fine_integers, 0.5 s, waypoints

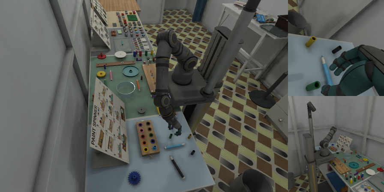R 234 368 87, 0 0 -100, -62 78 0, 29, tips 12 18 104, 20 60 105, 6 59 105. Base. Camera 519 758 858, -16 -65 -74, -98 19 5
23365,36840,8688,-10354,29615,-34,2859,1246,1838,10426,1997,5983,10530,563,5931,10517,0,0,0

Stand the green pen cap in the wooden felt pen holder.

23592,36790,4941,-10409,29633,-58,2488,1246,2138,10426,1996,5783,10530,563,5781,10517,23,-12,-1
